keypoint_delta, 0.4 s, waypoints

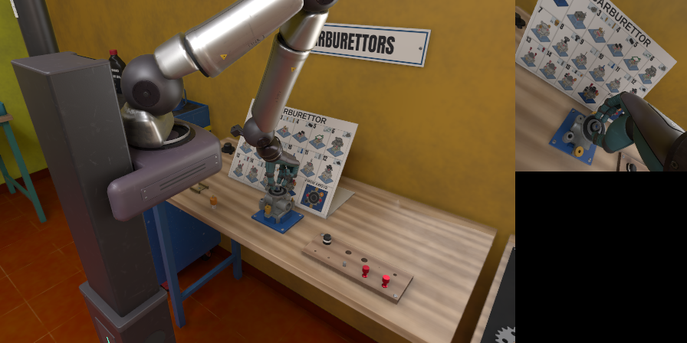R 47 533 885, -6 100 3, 65 2 76, 24, tips 14 27 124, 24 66 125, 6 67 125, -10 41 63, -22 39 57. Base. Camera 657, -1 48 87, 100 2 0

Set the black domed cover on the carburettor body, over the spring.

R500493500497500497503500503t500500500i500500500m500501500r500499502l500500502
